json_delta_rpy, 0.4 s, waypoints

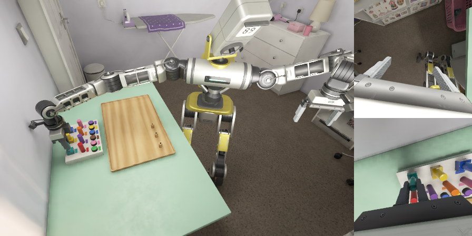R 411 -654 89, 0 0 -100, -87 -50 0, 19. L 282 372 297, 0 0 -100, 0 -100 0, 110. Base. Camera 899 -81 781, -74 -9 -67, -15 99 3

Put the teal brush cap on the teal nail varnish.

{"right": {"position": {"x": -0.1, "y": 0.1, "z": -12.0}, "grip": 0.00}, "left": {"position": {"x": 0.0, "y": 0.2, "z": -0.1}}, "base": {"forward": 0.1, "left": 0.0, "turn_left": 0.0}}
